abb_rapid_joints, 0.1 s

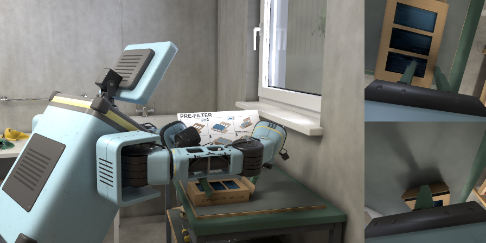R joints 124 32 -82 57 103 -106 -121, 612 -263 830, -29 18 -94, -51 -86 -1, 0. L joints 119 -15 -82 89 -115 93 69, 423 -196 827, 29 -16 -94, -52 -86 -2, 46. Torso joints 270. Base. Camera -443 -1020 1294, 66 73 -17, 74 -68 -1
T_ROB_R: MoveAbsJ [123.6,32.1,-82.2,57.4,102.6,-105.5,-121.2], vmax, fine, tool0;
T_ROB_R: g_MoveTo 0.0;
T_ROB_L: MoveAbsJ [119.4,-14.6,-82.1,88.8,-114.6,93.5,69.1], vmax, fine, tool0;
T_ROB_L: g_MoveTo 45.8;
Set_torso [270.1];
Set_base [0.0,0.0,0.0];

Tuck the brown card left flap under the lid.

T_ROB_R: MoveAbsJ [123.7,32.2,-81.7,58.1,103.5,-106.4,-120.5], vmax, fine, tool0;
T_ROB_L: MoveAbsJ [117.8,-13.8,-83.1,88.7,-114.8,92.0,68.8], vmax, fine, tool0;
T_ROB_L: g_MoveTo 42.1;
Set_base [0.2,0.1,0.0];
